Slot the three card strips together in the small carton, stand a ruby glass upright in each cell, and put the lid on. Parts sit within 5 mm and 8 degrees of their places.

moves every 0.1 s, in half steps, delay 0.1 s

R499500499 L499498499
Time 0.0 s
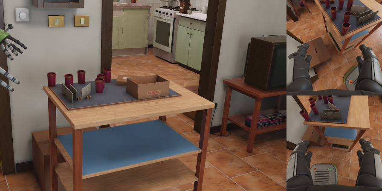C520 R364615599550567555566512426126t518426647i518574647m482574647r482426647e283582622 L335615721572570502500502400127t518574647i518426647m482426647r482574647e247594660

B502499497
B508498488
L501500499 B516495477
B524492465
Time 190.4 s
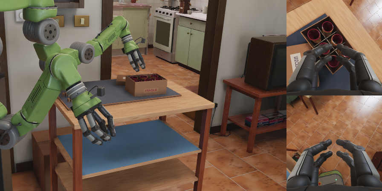C520 R480622490558578475458502409010t518487647i518513646m482513646r482487646e396634514 L502622708545586476479484403010t518513647i518487647m482486647r482513646e432596662

L469498595519482524500
L471502591519482524500
L473510583516484521500
L476520574513486518500
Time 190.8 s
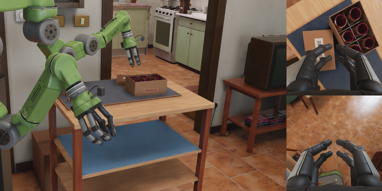C520 R480622491558578475458502409010t518487647i518513646m482513646r482487646e396634514 L496622729531595492493494400010t518513647i518487647m482487647r482513646e435588672

L480532558510488515500
L485540541509492511500
L490540521506494506500
L496532507
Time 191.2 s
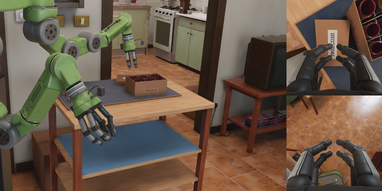C520 R480622491558578475458502409010t518487647i518513646m482513646r482487646e396634514 L492630741522598499501499400010t518513647i518487647m482487647r482513646e438586678

L497520500501500501500
L497510497501500501500
hold
hold
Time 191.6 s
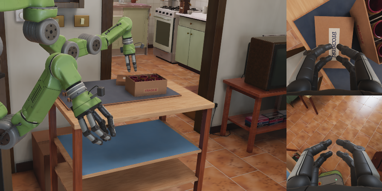C520 R480622490558578475458502409010t518487647i518513646m482513646r482487646e396634514 L491634741521598500502500400010t518513647i518487647m482487647r482513646e438588678

L499496499
hold
hold
hold
L499498499
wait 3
Lt500505501i500495501m500495501r500505501
Lt500527505i500473505m500473505r500527505
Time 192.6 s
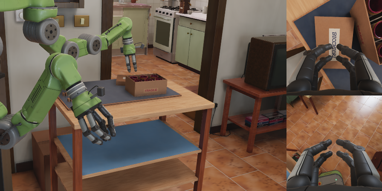C520 R480622490558578475458502409010t518487647i518513646m482513646r482487646e396634514 L492634742521598500502500400010t518513647i518487647m482487647r482513646e438589677

Lt500556500i500443500m500440499r500556500
Lt500570486i500430489m500431489r500574486
Lt500557477i500438478m500438477r500564477
Lt500534479i500461479m500462479
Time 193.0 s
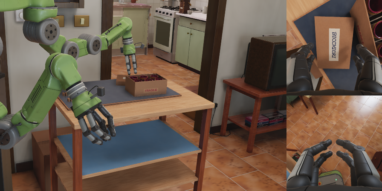C520 R480622490558578475458502409010t518487647i518513646m482513646r482487646e396634514 L492634742521598500502500400127t518578643i518426646m482425646r482576645e438589677

Lm500481487
hold
Lt500508493
Lt500503497
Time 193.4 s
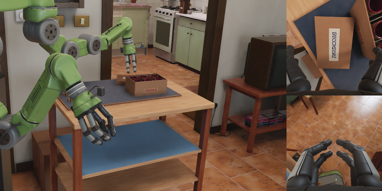C520 R480622490558578475458502409010t518487647i518513646m482513646r482487646e396634514 L492634742521598500502500400127t518599629i518399629m482398629r482602629e438589677

Lt500498502i500504503m500504503r500496503
L499504499t500491507i500510506m500510506r500490506
L499512499t500488510i500513509m500513508r500487509
L497516497t500488509i500512508m500512507r500488508
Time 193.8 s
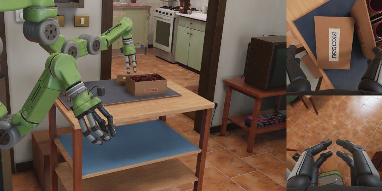C520 R480622490558578475458502409010t518487647i518513646m482513646r482487646e396634514 L492635742521598500502500400127t518595632i518405633m482404633r482595633e438589677

L497518497t500490508i500510507m500511507r500490507
L499518499t500496503m500506504r500493504
L499518499t500496502m500504503
L499518499t500498500i500505502m500502501r500495502
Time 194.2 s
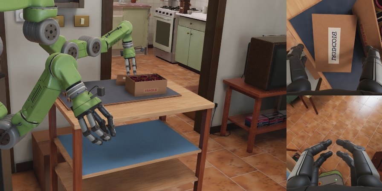C520 R480622490558578475458502409010t518487647i518513646m482513646r482487646e396634514 L492639742521598500502500400127t518585640i518416641m482415640r482585640e438591677

L496522499t500495502i500510504m500507503r500491504
L496522499t500502499i500502501m500501501r500501500
L499522499t500500501i500504502m500505502r500497501
L499522499t500501500i500495497m500498499r500504498
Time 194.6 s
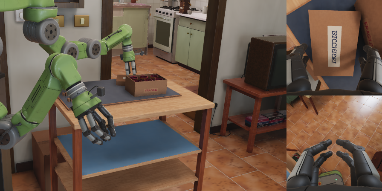C520 R480622490558578475458502409010t518487647i518513646m482513646r482487646e396634514 L492645742521598500502500400127t518582641i518422644m482419642r482580643e438594677

L497522497i500496498
L497520497m500497499
L499516499
L499508499
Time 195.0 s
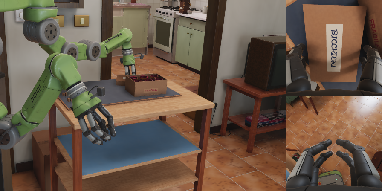C520 R480622490558578475458502409010t518487647i518513646m482513646r482487646e396634514 L492650742521598500502500400127t518582641i518418642m482418641r482582641e437596676

hold
hold
Lt500499501r500502499
Lt500494504i500504503m500504503r500497502
hold
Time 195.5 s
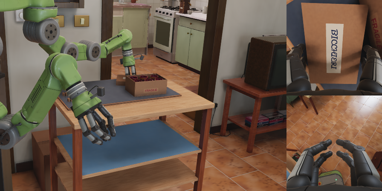C520 R480622490558578475458502409010t518487647i518513646m482513646r482487646e396634514 L492651742521598500502500400127t518582642i518418642m482418642r482583641e437597676

Li500505503m500505503
Lt500498501i500507503m500506503r500496502
Lt500498501i500507502m500502501r500497502
Lt500503498i500501500r500497502
Lt500500499i500502501m500504502r500499501
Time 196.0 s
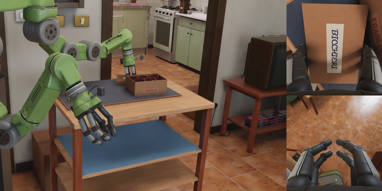C520 R480622490558578475458502409010t518487647i518513646m482513646r482487646e396634514 L492651742521598500502500400127t518576645i518425645m482422645r482579644e437597676

Lt500496501i500507503m500510504r500493502
Lt500491503i500515505m500516505r500487504
Lt500492503i500515505m500516505r500486505
L497490500m500514504
L494476503500498500500m500512504
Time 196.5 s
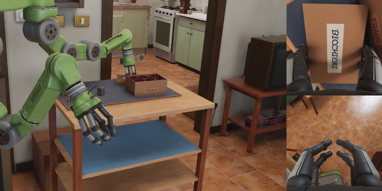C520 R480622490558578475458502409010t518487647i518513646m482513646r482487646e396634514 L492651742521598500502500400127t518575645i518427646m482427646r482577644e437597676

L493454507501494499500i500512504m500511504
L494432506500490500500
L496412501500486500500
L497400497500484500500
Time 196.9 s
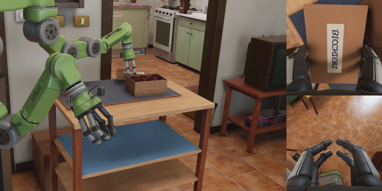C520 R480622491558578475458502409010t518487647i518513646m482513646r482487646e396634514 L491639743521598502508500400127t518575645i518427647m482427646r482577645e437592677

L508410474497482500500
L524432443496480501500
L537460419494478503500
L545482404494478503500
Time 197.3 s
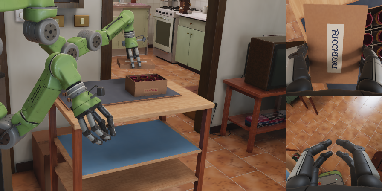C520 R480622491558578475458502409010t518487647i518513646m482513646r482487646e396634514 L495623735520598504522499402127t518575645i518427647m482427646r482577645e439583674

L546496400493480502500
L545500402493482502500
L541504412493484502500
L535506423493484502500
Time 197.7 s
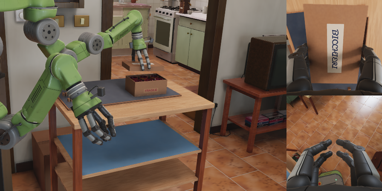C520 R480622490558578475458502409010t518487647i518513646m482513646r482487646e396634514 L505622715518598503537496407127t518575645i518427647m482427646r482577645e442584662

L524508443494488500500
L512510467
L503510486
hold
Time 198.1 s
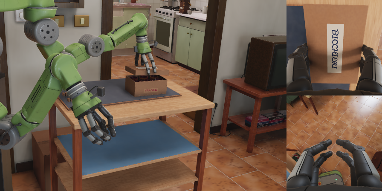C520 R480622490558578475458502409010t518487647i518513646m482513646r482487646e396634514 L510624704518598501543493410127t518575645i518427647m482427646r482577645e444586655

L499500499i500511503r500487504
hold
hold
L497498497
L497506500
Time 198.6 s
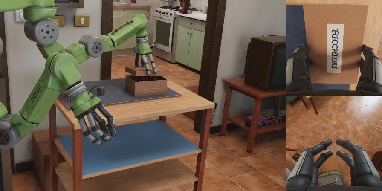C520 R480622491558578475458502409010t518487647i518513646m482513646r482487646e396634514 L510625704518598501543493410127t518575645i518427646m482426646r482576644e444586655

L497514500
L496518499
L496516496501500499500
L496510493
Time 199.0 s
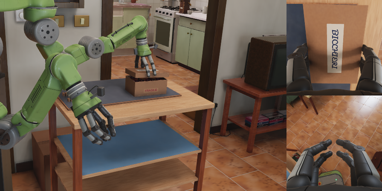C520 R480622491558578475458502409010t518487647i518513646m482513646r482487646e396634514 L510628704518598501543493410127t518575645i518427646m482426646r482576644e444588655

L496504493503500500500
L496506493506500500500
L496508493507500498500
L497510494510500498500
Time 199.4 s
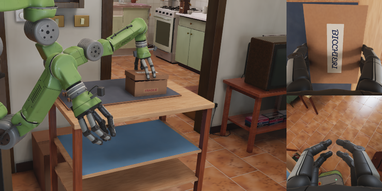C520 R480622490558578475458502409010t518487647i518513646m482513646r482487646e396634514 L510630703518598503543495410127t518575645i518427646m482426646r482576644e442591653

L499510496510500498500
L497514497
L497516497503500500500
L497518500
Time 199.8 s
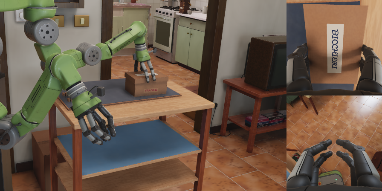C520 R480622490558578475458502409010t518487647i518513646m482513646r482487646e396634514 L510633703519598509543500410127t518575645i518427646m482426646r482576644e441595650

L497516500
L499508499
hold
hold
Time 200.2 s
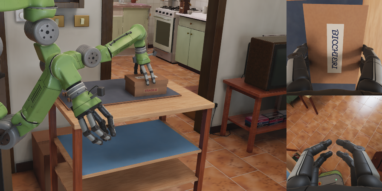C520 R480622491558578475458502409010t518487647i518513646m482513646r482487646e396634514 L510636703519598510543500410127t518575645i518427646m482426646r482576644e441597650

hold
Lt500496502i500505502m500506502r500493503
Lt500499500i500500501m500500501r500500501
Lt500501500i500499500m500499500r500501500
Lt500502500i500499500m500499500r500501500
Lt500502499i500499499m500500499r500501500
Lt500502499i500498499m500499499r500501500
Lt500506496i500493495m500493495r500506496
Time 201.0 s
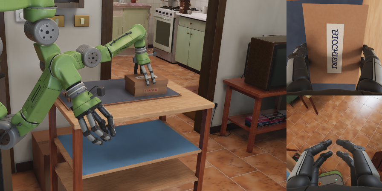C520 R480622490558578475458502409010t518487647i518513646m482513646r482487646e396634514 L510636703519598509543500410127t518578645i518424646m482423645r482580644e441597650

Lt500505497i500493496m500492495
Lt500503498i500495497m500496497r500503497
Lm500499500r500499500
Lm500501501
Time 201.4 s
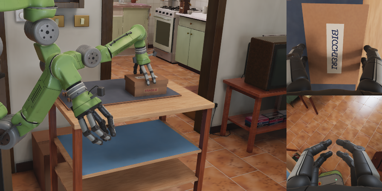C520 R480622490558578475458502409010t518487647i518513646m482513646r482487646e396634514 L510637703519598509543500410127t518583641i518417642m482417641r482584640e441597650

Lr500499501
L497490500
L499480499
L498460493
L500436483
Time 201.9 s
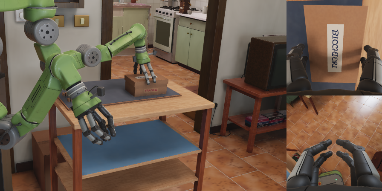C520 R480622490558578475458502409010t518487647i518513646m482513646r482487646e396634514 L510635703519598510543501410127t518583641i518417641m482417642r482583641e441596650

L501426465
L505432441
L507448421e499482463
L508464408
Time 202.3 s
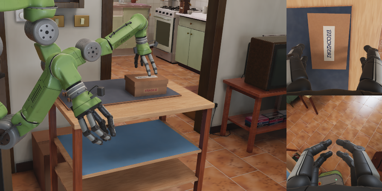C520 R480622491558578475458502409010t518487647i518513646m482513646r482487646e396634514 L511621696519598510543501410127t518583641i518417641m482417642r482583641e441589646

L508478405
L508488402
L508496405
L508502414499500499500
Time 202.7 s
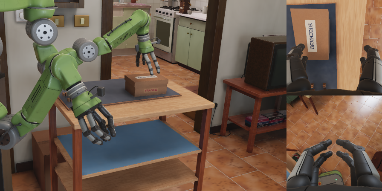C520 R480622490558578475458502409010t518487647i518513646m482513646r482487646e397634514 L513616675519598510543501410127t518583641i518417641m482417642r482583641e439587636

L504508435
L502516463
L500516486
L499510496
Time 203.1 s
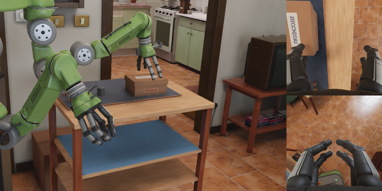C520 R480622490558578475458502409010t518487647i518513646m482513646r482487646e397634514 L514617661520597510543501410127t518583641i518417641m482417642r482583641e437590630

L499504499
hold
hold
hold
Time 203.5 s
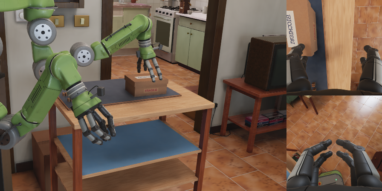C520 R480622490558578475458502409010t518487647i518513646m482513646r482487646e396634514 L515619661520598510543500410127t518583641i518417641m482417642r482583641e437591629

hold
hold
hold
hold
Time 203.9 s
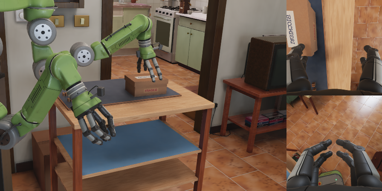C520 R480622490558578475458502409010t518487647i518513646m482513646r482487646e396634514 L515619661520598510543500410127t518583641i518417641m482417642r482583641e437591629

hold
hold
hold
hold
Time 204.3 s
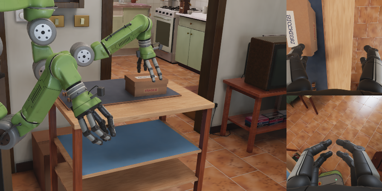C520 R480622490558578475458502409010t518487647i518513646m482513646r482487646e396634514 L515619661520598510543500410127t518583641i518417641m482417642r482583641e437591629

done
